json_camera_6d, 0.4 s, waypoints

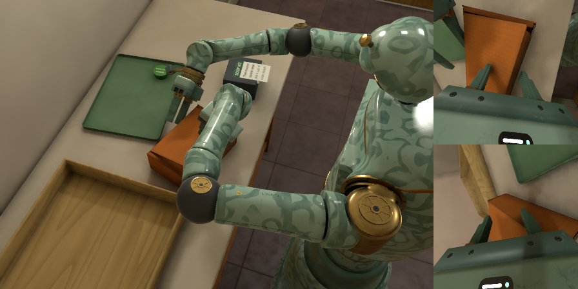R -124 -74 1247, -39 92 4, 26 7 96, 62. L -14 -17 1186, -25 39 89, 75 65 -8, 61. Base. Camera 1071, 0 -58 -82
{"right": {"position": [-0.124, -0.074, 1.247], "rotation": [-0.886, -0.382, 0.263, 0.256, 0.069, 0.964], "gripper": 0.062}, "left": {"position": [-0.014, -0.017, 1.186], "rotation": [0.609, -0.648, 0.457, 0.754, 0.652, -0.082], "gripper": 0.061}, "base": [0.000, 0.000, 0.000]}

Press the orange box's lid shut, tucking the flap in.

{"right": {"position": [-0.123, -0.074, 1.247], "rotation": [-0.886, -0.380, 0.265, 0.257, 0.071, 0.964], "gripper": 0.062}, "left": {"position": [-0.003, 0.000, 1.194], "rotation": [0.609, -0.648, 0.457, 0.760, 0.641, -0.105], "gripper": 0.060}, "base": [0.000, 0.000, 0.000]}
